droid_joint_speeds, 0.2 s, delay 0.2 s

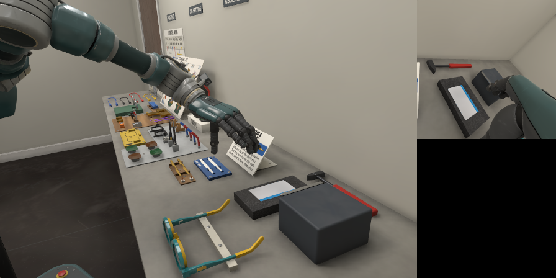R joints 32 112 -60 104 44 -66 111, 313 -690 123, 3 -26 -96, 3 -96 26, 96, tips 15 -12 123, 21 106 124, 4 106 125, -13 107 122, -28 104 102. Torso joints 640. Base. Camera -206 -1035 382, 73 59 -35, 60 -79 -7

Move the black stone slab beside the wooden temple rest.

[0.09, -0.52, 0.42, -0.95, 0.43, -0.66, -0.22, 0.00, 0.000, 0.000, 0.000, 0.000, 0.000, 0.000, 0.000, 0.000, 0.000, 0.000, 0.000, 0.000, 0.000, 0.000, 0.000, 0.000, 0.000, 0.000, 0.00]
